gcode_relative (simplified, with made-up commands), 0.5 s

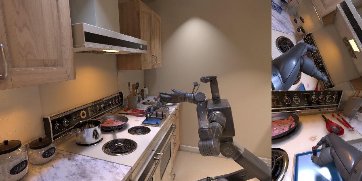R 659 77 59, 30 50 -81, 87 -50 1, 18, tips 15 24 124, 15 70 125, 6 44 72, -10 41 63, -21 39 58. L 394 372 355, 83 -53 17, -55 -83 11, 96, tips 15 12 123, 21 -106 124, 4 -106 125, -13 -107 122, -28 -104 102. Base. Camera 117 1536 567, 40 -90 -16, -91 -40 -4

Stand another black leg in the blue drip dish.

T1 G91 G1 X-25.4 Y-46.4 Z46.0 A0.0 B0.5 C0.0 S18.2
T1 M100 (ring) 0.1 -2.1 1.8
T1 M100 (little) -0.5 0.1 1.0
T2 G91 G1 X-0.3 Y0.0 Z0.1
